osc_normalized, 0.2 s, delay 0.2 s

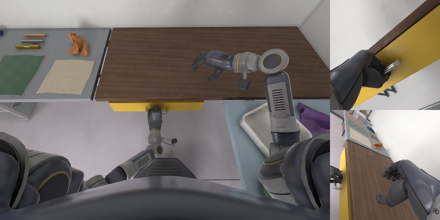R 481 -150 982, 21 33 -92, 49 78 39, 50, tips 15 14 124, 21 79 125, 4 80 125, -13 80 122, -28 82 109. L 453 38 701, 84 1 -55, -55 1 -84, 0, tips 13 -44 123, 21 -49 125, 4 -48 123, -12 -46 120, -27 -56 108. Base. Head 0 63. Camera 94 -1 1413, 45 0 -89, 0 -100 0

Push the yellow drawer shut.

[0.000, 0.000, 0.000, 0.000, 0.000, 0.000, -0.04, 0.000, 0.000, 0.000, 0.000, 0.000, 0.000, 0.000, 0.000, 0.000, 0.000, 0.000, 0.000, 0.000, 0.000, 0.000, 0.021, 0.000, -0.006, 0.000, 0.000, 0.000, 1.00, 0.000, 0.000, 0.000, 0.000, 0.000, 0.000, 0.000, 0.000, 0.000, 0.000, 0.000, 0.000, 0.000, 0.000, 0.000, 0.000, 0.000, 0.000, 0.000, 0.000]
